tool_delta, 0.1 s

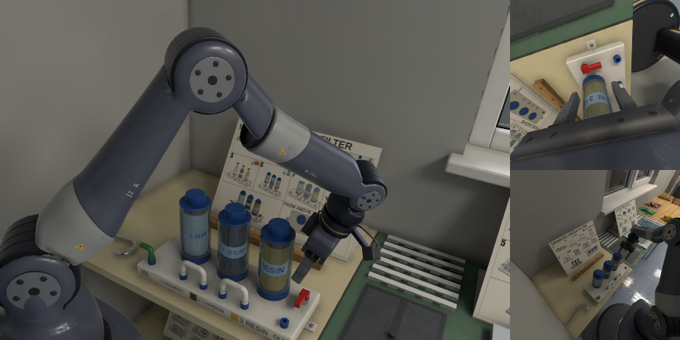R 133 551 669, -30 94 16, -49 -1 -87, 62. Base. Camera 686, 3 45 89, 100 -6 0

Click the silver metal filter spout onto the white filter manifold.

R476501449500500500524 B500500500
